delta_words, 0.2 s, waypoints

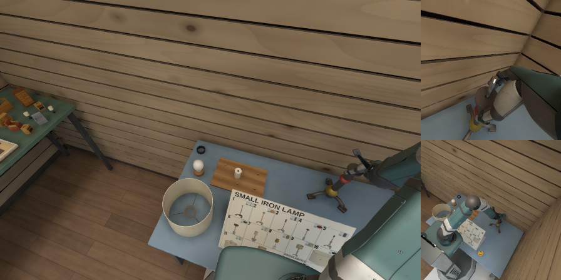R 589 692 410, -10 91 41, 96 -1 28, 71, tips 15 3 124, 24 89 126, 6 89 126. Base. Camera 1693, 0 78 63, 100 0 0

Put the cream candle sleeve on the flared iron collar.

R right 2 up 7 near 9 tipaway 0 close 21t501512500i500491500m500490499 B500500500
